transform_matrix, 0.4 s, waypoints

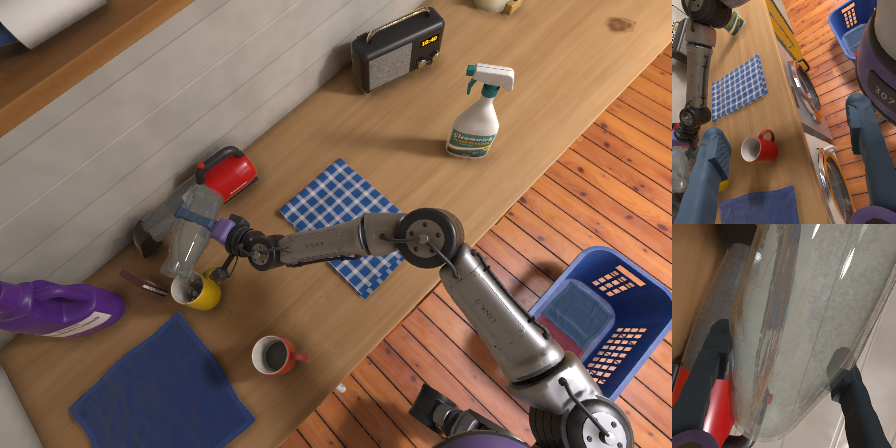R 815 -271 152, 98 7 -19, 20 -1 98, 82. L 317 50 378, -10 -79 -60, -89 35 -31, 100. Camera 329 -192 897, 25 -27 -93, -87 -48 -10
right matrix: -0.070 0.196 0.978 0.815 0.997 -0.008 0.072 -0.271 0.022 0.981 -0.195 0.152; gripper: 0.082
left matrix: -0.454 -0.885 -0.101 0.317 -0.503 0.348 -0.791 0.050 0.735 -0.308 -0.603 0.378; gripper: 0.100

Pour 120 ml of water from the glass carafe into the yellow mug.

right matrix: -0.068 0.226 0.972 0.815 0.991 -0.095 0.091 -0.272 0.113 0.969 -0.218 0.142; gripper: 0.060
left matrix: -0.454 -0.885 -0.100 0.316 -0.503 0.348 -0.791 0.050 0.735 -0.309 -0.603 0.378
